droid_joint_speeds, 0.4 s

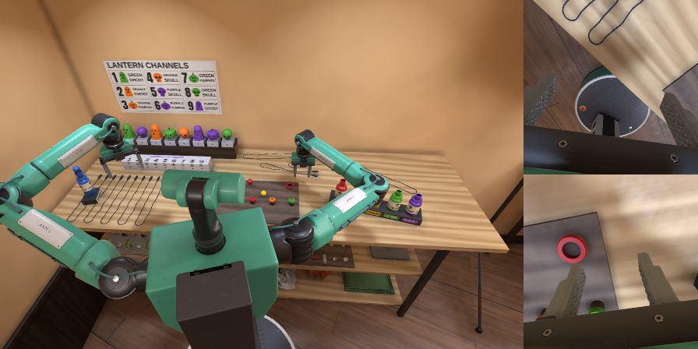R joints 80 67 -74 96 -94 97 -134, 577 -459 98, -1 -1 -100, -31 -95 1, 56. L joints 127 52 -107 98 -66 99 -118, 558 308 303, 0 0 -100, 29 -96 0, 110. Torso joints 554. Base. Camera -415 -48 1010, 74 -15 -65, -22 -97 -2

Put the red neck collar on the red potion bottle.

[-0.07, -0.22, -0.12, 0.02, -0.08, -0.16, 0.19, 0.49, 0.00, 0.00, 0.00, 0.00, 0.00, 0.00, 0.00, 0.00, 0.000, 0.000, 0.000, 0.000]
